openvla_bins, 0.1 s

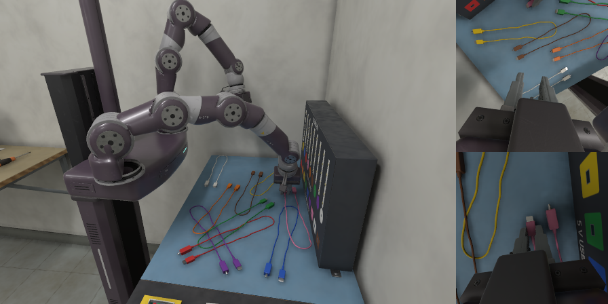R 229 155 1003, 10 70 71, 99 4 -17, 15. L 63 -127 1063, 18 96 21, -79 27 -55, 30. Base. Camera 562, -3 -92 -40

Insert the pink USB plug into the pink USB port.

128 128 128 128 128 128 0 128 128 128 128 128 128 82 128 128 128
